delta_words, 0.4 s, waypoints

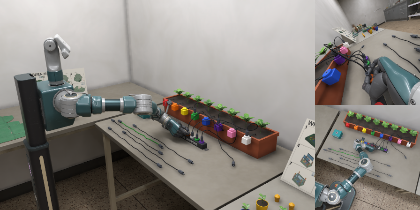R 157 791 1632, 87 49 8, 7 3 -100, 1, tips 19 37 104, 18 63 109, 6 45 62, -10 44 55, -22 42 51. Base. Camera 836, -1 35 94, 100 4 0

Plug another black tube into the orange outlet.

R left 11 up 13 tipleft 1 open 13t499489500i499510498m500499506r500496503l501498505 B500500500
